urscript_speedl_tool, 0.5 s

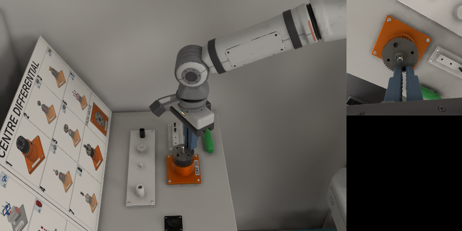R 29 715 727, -1 100 0, -56 -1 83, 6. Base. Camera 794, -1 65 76, 100 2 0

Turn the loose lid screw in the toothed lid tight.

speedl(in_tool([0.003, -0.007, 0.000, 0.00, -0.01, 1.10]), a=5)
rq_move(207)
set_base([0.000, 0.000, 0.000])
